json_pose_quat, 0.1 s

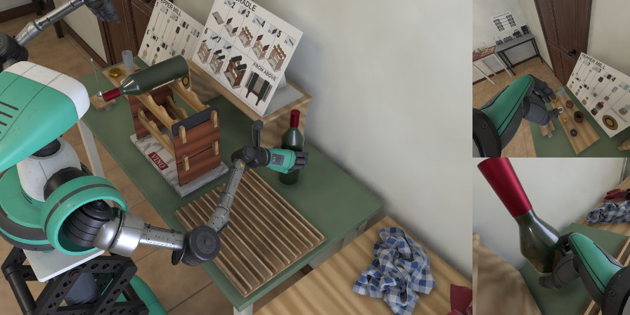R 738 -175 964, 71 42 -57, 51 -86 1, 76, tips 15 6 125, 21 101 125, 4 93 125, -13 91 122, -27 83 111. L 489 514 1238, 41 2 -91, -13 -99 -8, 20, tips 15 -29 124, 21 -65 126, 4 -64 125, -13 -65 122, -27 -67 110. Base. Camera -84 -983 2087, 42 57 -71, 80 -60 0
{"right": {"position": [0.738, -0.175, 0.964], "rotation": [0.119, -0.854, -0.238, -0.448], "gripper": 0.076, "thumb": [0.015, 0.006, 0.125], "index": [0.021, 0.101, 0.125], "middle": [0.004, 0.093, 0.125], "ring": [-0.013, 0.091, 0.122], "little": [-0.027, 0.083, 0.111]}, "left": {"position": [0.489, 0.514, 1.238], "rotation": [0.028, -0.976, 0.073, -0.206], "gripper": 0.020, "thumb": [0.015, -0.029, 0.124], "index": [0.021, -0.065, 0.126], "middle": [0.004, -0.064, 0.125], "ring": [-0.013, -0.065, 0.122], "little": [-0.027, -0.067, 0.110]}, "base": [0.000, 0.000, 0.000]}

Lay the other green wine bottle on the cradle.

{"right": {"position": [0.737, -0.175, 0.964], "gripper": 0.064, "thumb": [0.016, 0.018, 0.124], "index": [0.021, 0.094, 0.127], "middle": [0.004, 0.089, 0.125], "ring": [-0.013, 0.090, 0.122], "little": [-0.028, 0.093, 0.108]}, "left": {"position": [0.489, 0.515, 1.238], "ring": [-0.013, -0.064, 0.122], "little": [-0.027, -0.066, 0.110]}}
